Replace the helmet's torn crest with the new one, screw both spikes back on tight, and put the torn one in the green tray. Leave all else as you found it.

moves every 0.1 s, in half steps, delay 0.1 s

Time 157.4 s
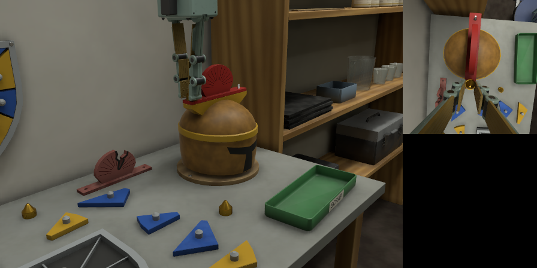C518 R492546473500600500555500416025e589393470

R498500504500582500500
R499500506500582500500
R501500506500582500500
R500500504500566500500
R500500502500534500500
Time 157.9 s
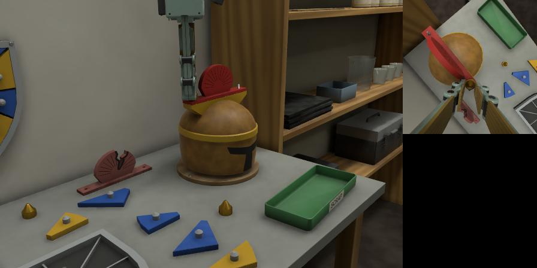C518 R492546474500600500490500400025e588394470

R500500500500510500500
hold
hold
R500500500500496500510
R500500500500488500508
R500500498500462500500
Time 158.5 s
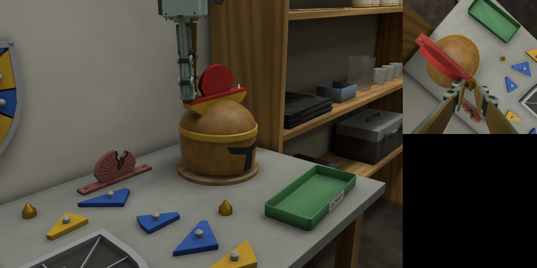C518 R492546475500600500482500402025e588394470

R500500496500434500500
R502500496500420500500
R502500496500418500500
R502498496500418500500
R502500496500418500500
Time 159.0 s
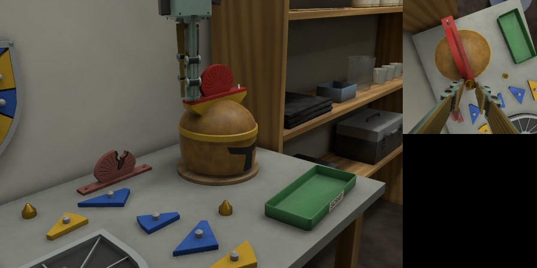C518 R492546474500600500544500410033e589393470

R504500496500418500500
R504500498500418500500
R504500498500418500500
R504500498500418500500
R504502498500418500500
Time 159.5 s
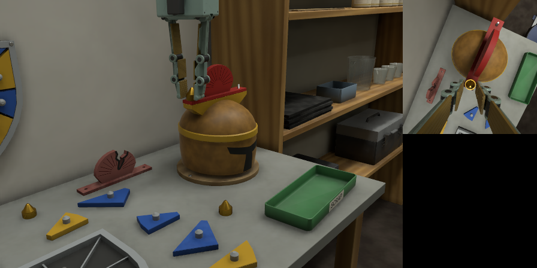C518 R493546473500600500591500459033e589393469

R506500499500418500500
R504500502500434500500
R502498502500466500500
R500500500
hold
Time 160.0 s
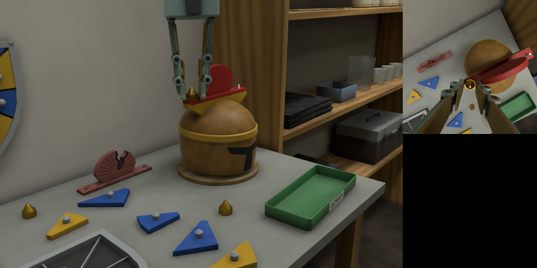C518 R494546473499600500598500518033e590392470

hold
R500500500500500500483
hold
hold
hold
hold
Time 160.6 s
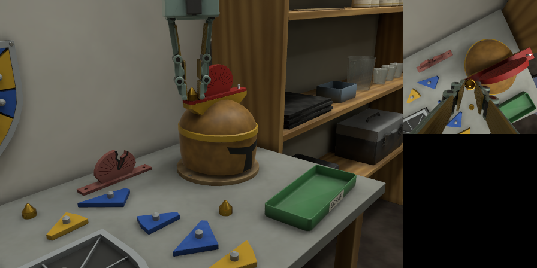C518 R494546473500600500598500518027e590392469

hold
R500500500500512500500
R498500500500536500500
R496500500500554500500
R496500500500560500500
